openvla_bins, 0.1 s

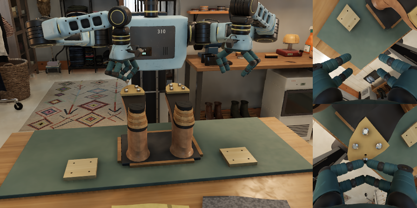R -118 -80 964, 0 93 37, -61 30 -74, 4, tips 19 -9 109, 19 11 109, -19 6 107, -19 -5 107. L 269 -104 929, -1 93 38, -79 -24 56, 54, tips 19 35 118, 19 -35 118, -19 -35 118, -19 35 118. Base. Camera 1383, 0 -93 -37

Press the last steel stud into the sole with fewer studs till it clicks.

128 128 128 128 128 128 0 128 128 128 128 128 128 128 128 128 128 128 128 133 130 127 128 128 128 124 128 128 128 128 128 128 128 128 128 128 128 128 128 128 128
